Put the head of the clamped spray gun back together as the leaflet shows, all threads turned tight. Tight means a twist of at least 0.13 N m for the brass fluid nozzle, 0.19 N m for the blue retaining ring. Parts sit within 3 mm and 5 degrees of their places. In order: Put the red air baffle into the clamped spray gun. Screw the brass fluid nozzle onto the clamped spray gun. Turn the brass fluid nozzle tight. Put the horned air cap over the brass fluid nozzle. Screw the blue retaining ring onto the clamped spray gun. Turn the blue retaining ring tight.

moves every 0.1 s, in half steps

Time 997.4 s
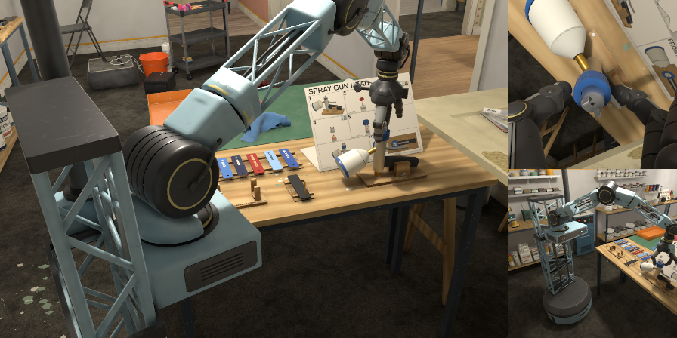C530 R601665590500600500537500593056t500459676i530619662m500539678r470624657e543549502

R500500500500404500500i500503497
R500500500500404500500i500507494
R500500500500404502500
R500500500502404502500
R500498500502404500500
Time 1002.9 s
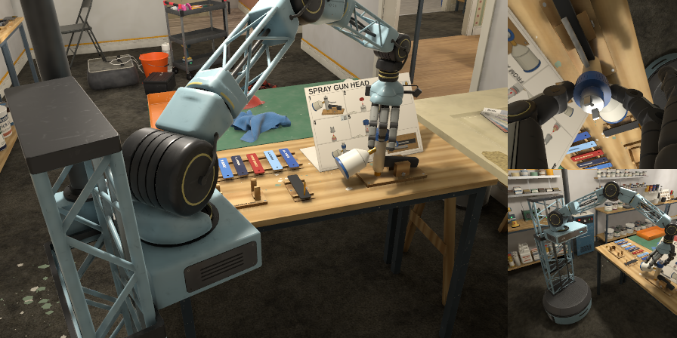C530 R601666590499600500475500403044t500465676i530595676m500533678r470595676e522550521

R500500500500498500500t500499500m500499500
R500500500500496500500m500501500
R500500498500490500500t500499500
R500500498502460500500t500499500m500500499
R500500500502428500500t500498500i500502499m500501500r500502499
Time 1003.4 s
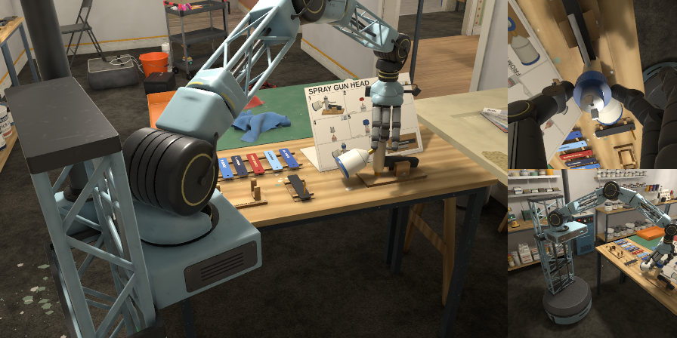C530 R601666590500600500493500400048t500463676i530595676m500534678r470595676e522549520

R500500500502406500500t500495500m500504500
R500498500500400500500m500504500
R500498498500400500500t500497500
R500498500502400500500i500514492r500513494
R500500500502400500500i500518489r500516491
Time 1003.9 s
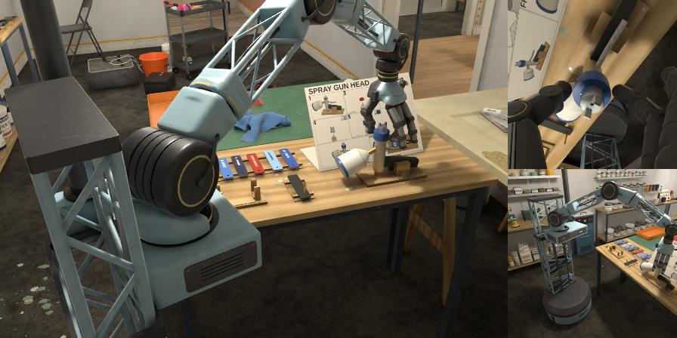C530 R601666590500600500571500429056t500459676i530603673m500538678r470602673e528548515

R500498500502400500500i500519488r500520488
R500498500502400502500i500515489r500516489
R500498500502400502500i500511491r500512492
R500500498500400500500i500508494r500508494
R500500498500400500500i500505496
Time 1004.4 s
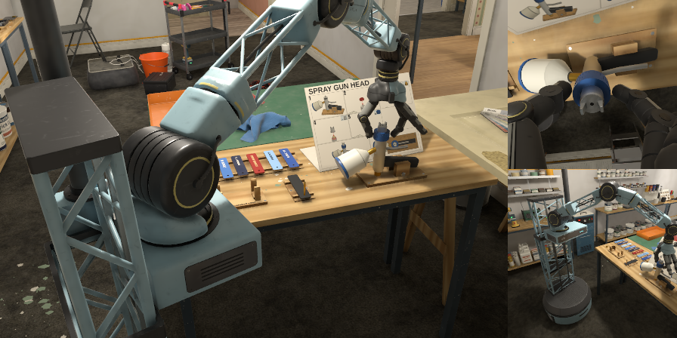C530 R601666590500600500600500509056t500459676i530624658m500538678r470623659e534547510

R500500500502400500500r500502498
R502500500502400502500
R500500498502400502500i500502498
R498498500500400500500e529506474
R500500500502402500500
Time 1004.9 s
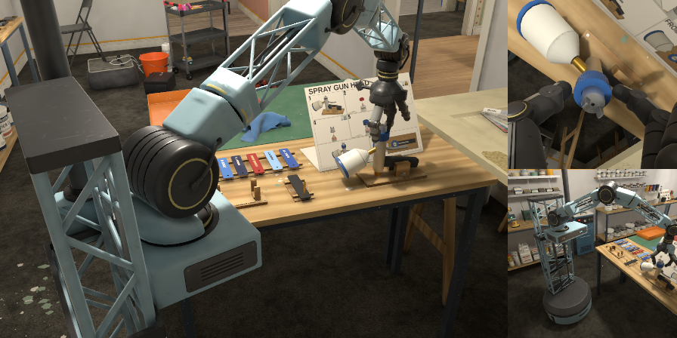C530 R601666590500600500557500582056t500459676i530622659m500538678r470624657e541548504

R500498500502402500500
R502500498500404500500
R500500498500404500500
R500500500500404500500
R500500500502404502500
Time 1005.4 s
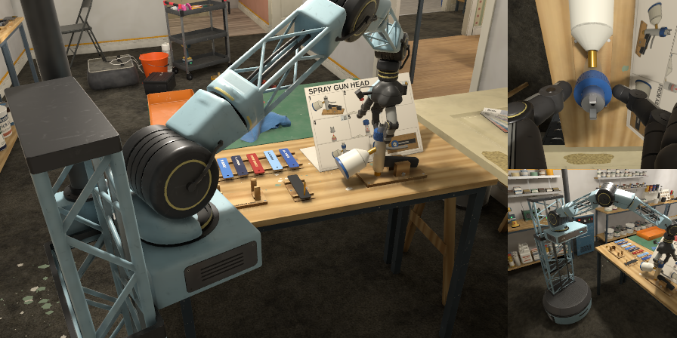C530 R601666590500600500476500597056t500459676i530623659m500538678r470625657e547550499

R500498500502404500500
R500500498502404500500
R500500500500404500500
R500500500500404500500
R500500500500404500500
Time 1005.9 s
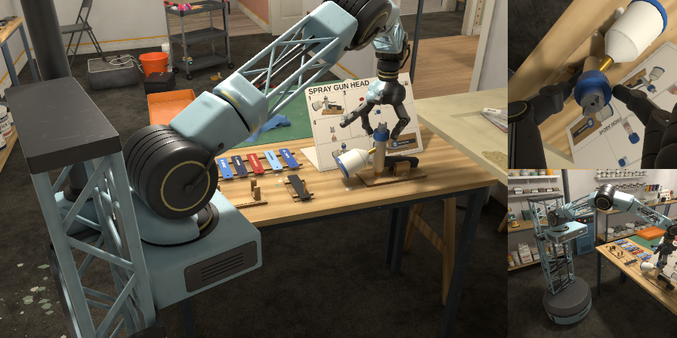C530 R601666590500600500412500547056t500459676i530623659m500538678r470625657e552553495

R498500498502408500500
R500498500502436500500
R500500500500470500500
hold
hold
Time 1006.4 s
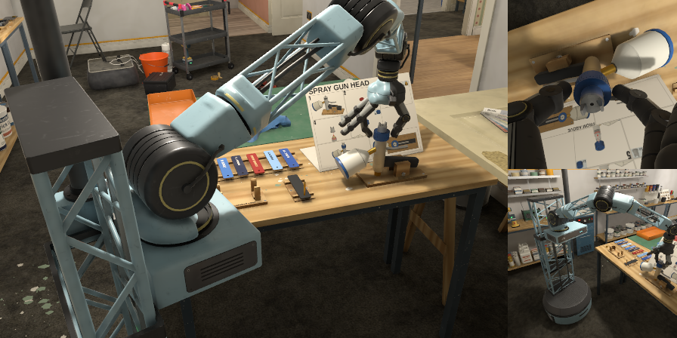C530 R601666590500600500401500511056t500459676i530623659m500538678r470625657e554555493

hold
Rt500503500i500502498m500498500
R500500500500502502500t500506500m500494500
R500500500500504502500t500510500m500491500
R500500498500504500500t500511500m500489500
Rt500505499i500502498m500494499r500499501
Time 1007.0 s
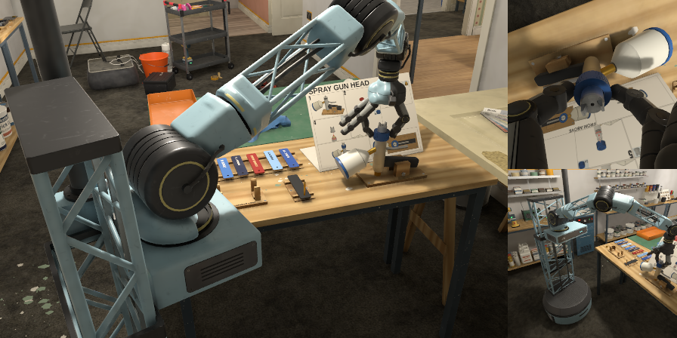C530 R601666590499600500401499513045t500465676i530622660m500534678r470625657e554555493

R500500500500504500500t500510497i500499501m500482495r500494505
Rt500518494i500495504m500472490r500493506
R500500500500504500500t500519494i500492506m500472490r500493506
Rt500521494i500491507m500470490r500492506
R500498500500508500500i500492506r500492506
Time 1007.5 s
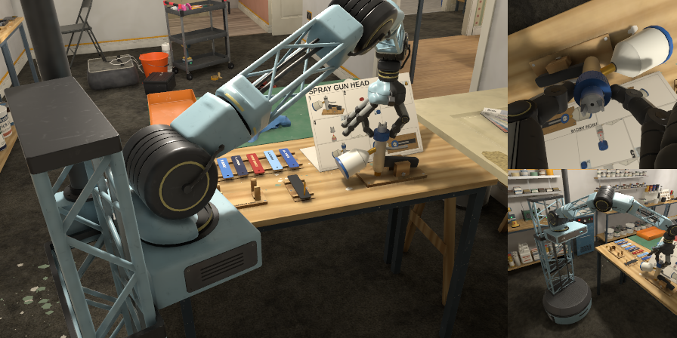C530 R601666590499600500401499515043t500466676i530614666m500532678r470617664e554555493

R500498500500540500500i500492505r500492506
R500500500500574500500i500496503r500492505e489490508
R500500500498592500500t500520494i500497502r500492505
R500500500498596500500i500496502
R500500500498596498500i500499501r500494504
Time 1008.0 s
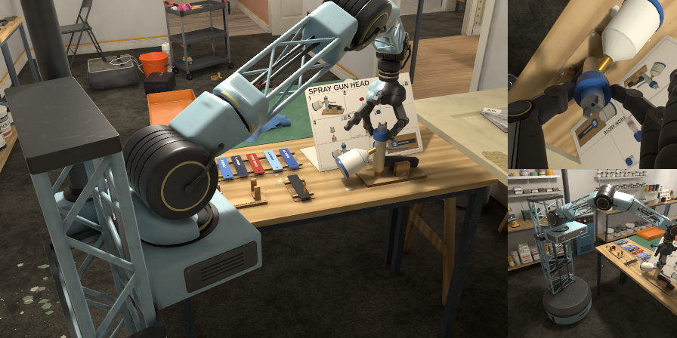C530 R601666590499600500426499567043t500466676i530607671m500532678r470605672e551553496

R500500500498596498500i500499501r500495503
R500500500498596500500i500497501
R500500500498596500500i500499500r500499500
R500500500498598498500i500502499
R500500500498600498500r500499500
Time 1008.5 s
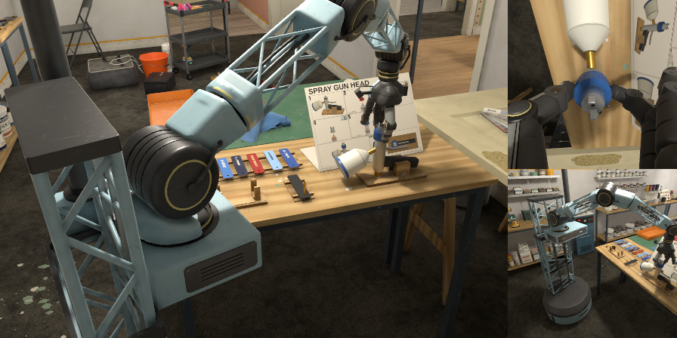C530 R601666590499600500501500600043t500466676i530601675m500532678r470600674e545550501

R502500500498600500500m500470490r500497501
R502500500498600500500
R502500500498600500500r500496501e480496517
R502500500498600500500
R502500500498600500500
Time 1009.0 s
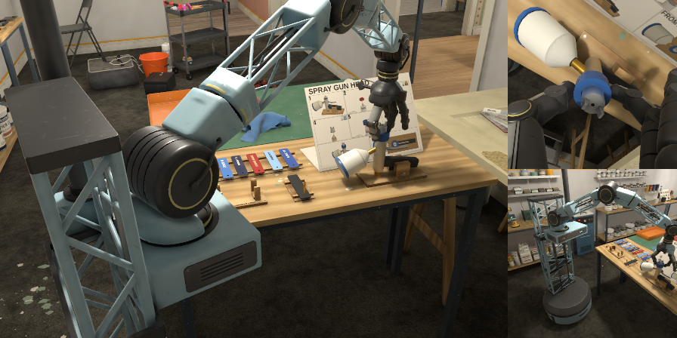C530 R601666590499600501577500564043t500466676i530606672m500532678r470596676e540548505

R502500500498600500500
R500500500498600500500
R502500498498600500500
R502500500498600500500
R502500500498600500500
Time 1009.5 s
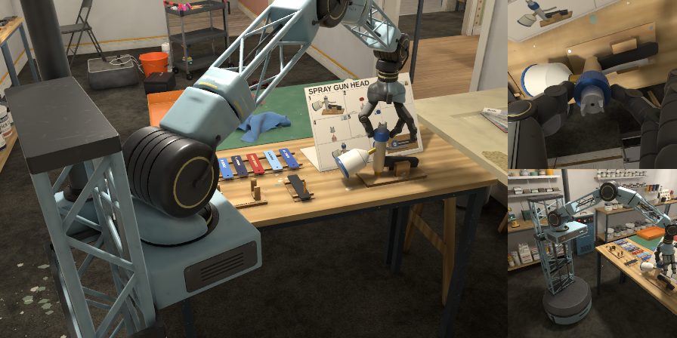C530 R601666590500600501598500482043t500466676i530606672m500532678r470595676e533547511

R502500498498600500500
R502500498498600500500
R502500498498600500500
R502500500500600500500
R502500500500600500500
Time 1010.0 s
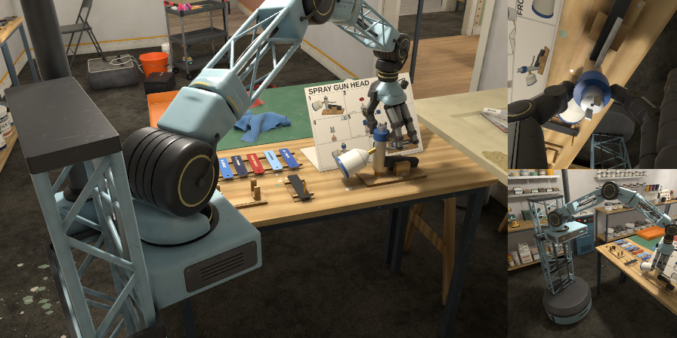C530 R602666590500600500550500414043t500466676i530606672m500532678r470595676e527548516

R498502498498602502500
R500502498498602500500
R498502498498594500500
R492500497500562500500
hold
